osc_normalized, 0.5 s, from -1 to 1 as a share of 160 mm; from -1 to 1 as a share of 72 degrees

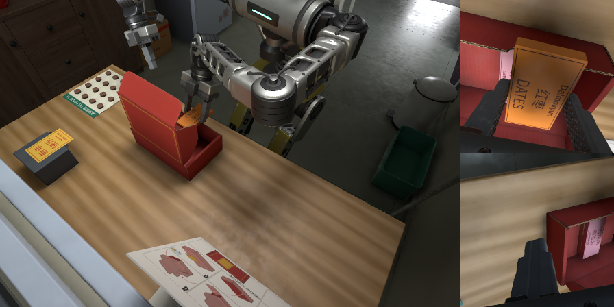R 346 -271 160, 9 43 -90, -34 86 38, 0. L 361 -17 122, 33 6 -94, -16 99 0, 57. Base. Camera 687 496 699, -41 -45 -79, -74 67 1

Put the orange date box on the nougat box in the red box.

[0.000, 0.000, 0.000, 0.000, 0.000, 0.000, 1.00, 0.266, -0.063, -0.056, 0.000, 0.000, 0.000, 0.00, 0.000, 0.000, 0.000]
